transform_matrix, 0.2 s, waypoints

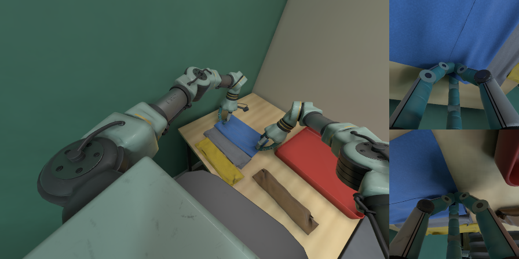R 567 20 23, -28 20 -94, -83 -53 14, 0, tips 0 -6 148, 6 3 149, -10 5 149. L 602 254 26, -24 -3 -97, -68 -70 19, 0, tips 0 7 148, 7 -2 149, -8 -5 149. Base. Camera 87 50 592, 49 41 -77, 64 -77 0
right matrix: 0.475 -0.834 -0.281 0.567 -0.823 -0.534 0.195 0.020 -0.313 0.139 -0.939 0.023; gripper: 0.000; thumb: 0.000 -0.006 0.148; index: 0.006 0.003 0.149; middle: -0.010 0.005 0.149
left matrix: 0.690 -0.683 -0.240 0.602 -0.709 -0.704 -0.033 0.254 -0.146 0.193 -0.970 0.026; gripper: 0.000; thumb: 0.000 0.007 0.148; index: 0.007 -0.002 0.149; middle: -0.008 -0.005 0.149
base: 0.000 0.000 0.000

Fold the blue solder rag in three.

right matrix: 0.475 -0.834 -0.279 0.568 -0.822 -0.534 0.196 0.020 -0.313 0.136 -0.940 0.023; gripper: 0.005; thumb: 0.000 0.006 0.141; index: -0.011 -0.006 0.138; middle: 0.009 -0.005 0.138
left matrix: 0.690 -0.683 -0.239 0.601 -0.709 -0.704 -0.033 0.255 -0.146 0.193 -0.970 0.026; thumb: 0.000 -0.001 0.144; index: -0.004 0.002 0.143; middle: 0.003 0.002 0.143
